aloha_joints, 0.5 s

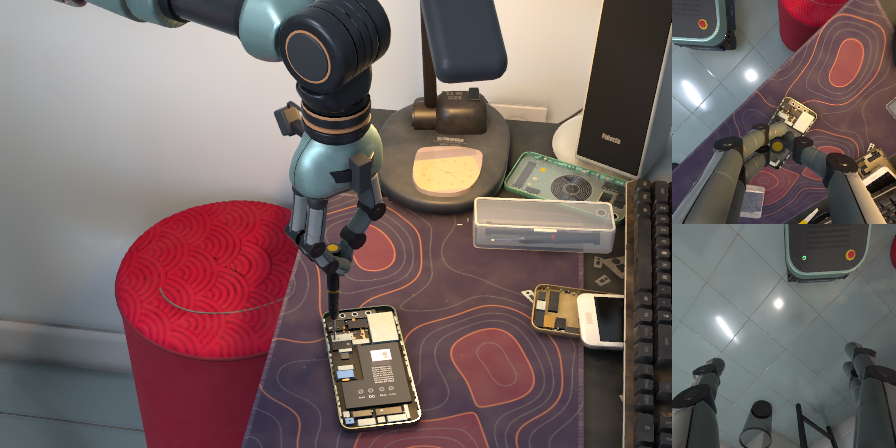R joints 4 0 104 0 -108 -90, 433 -237 65, 0 0 -100, 0 100 0, 126, tips 0 -75 146, 12 74 147, -12 74 147. L joints 21 46 67 43 -94 -106, 476 580 118, 0 0 -100, 0 100 0, 0, tips 0 6 145, 12 -5 146, -12 -4 146. Torso joints 750. Camera 1127 124 826, -63 44 -65, 58 81 -1
[0.361, 0.808, 1.167, 0.745, -1.641, -1.856, 0.00, 0.000, 0.006, 0.145, 0.012, -0.005, 0.146, -0.012, -0.004, 0.146, 0.067, -0.001, 1.814, -0.002, -1.881, -1.571, 1.00, 0.000, -0.075, 0.146, 0.012, 0.074, 0.147, -0.012, 0.074, 0.147, 0.750]

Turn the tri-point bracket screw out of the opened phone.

[0.338, 0.816, 1.187, 0.760, -1.638, -1.307, 0.00, 0.000, 0.002, 0.143, 0.012, -0.002, 0.145, -0.012, -0.002, 0.144, 0.068, -0.002, 1.813, -0.003, -1.881, -1.572, 1.00, 0.000, -0.075, 0.146, 0.012, 0.074, 0.147, -0.012, 0.074, 0.147, 0.750]
